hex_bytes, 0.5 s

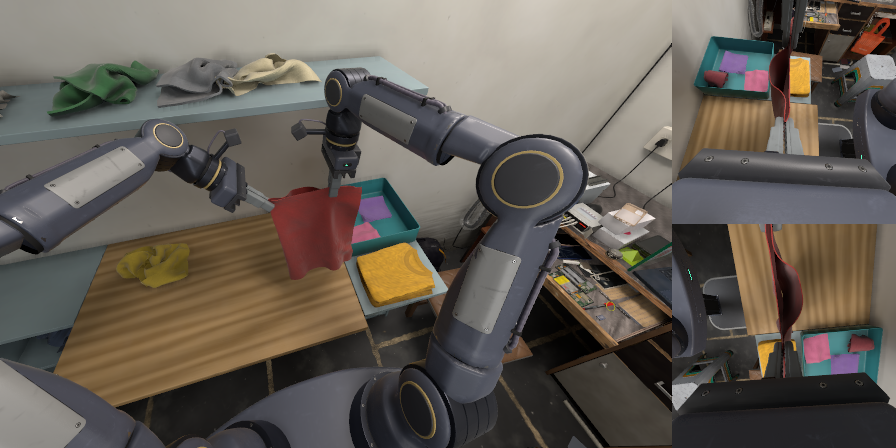R -8 379 462, -14 99 -4, -27 0 96, 3. L -158 384 418, 63 76 18, 28 -1 -96, 2. Base. Camera 1571, 0 73 68, 100 0 0

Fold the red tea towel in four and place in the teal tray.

7E28007F9800800800F23800800800800800800FA7800800800
